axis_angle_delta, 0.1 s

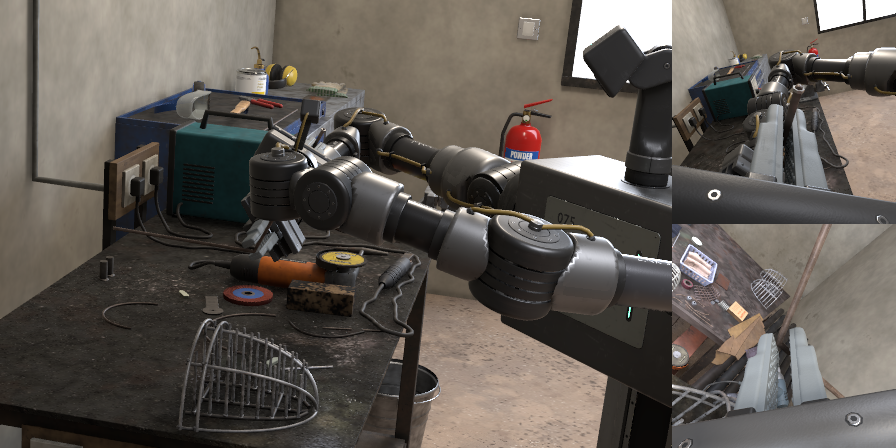R 509 -321 261, 73 66 -16, 45 -28 85, 11. L 468 -244 426, -70 -72 4, -66 61 -43, 4. Camera 1280 993 728, -55 -79 -27, -83 55 8

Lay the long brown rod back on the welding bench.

right position: 0.0 0.0 0.0; rotation: 0.78 0.55 -0.30 0.6; gripper: 0.0
left position: -0.1 0.0 0.0; gripper: 3.0
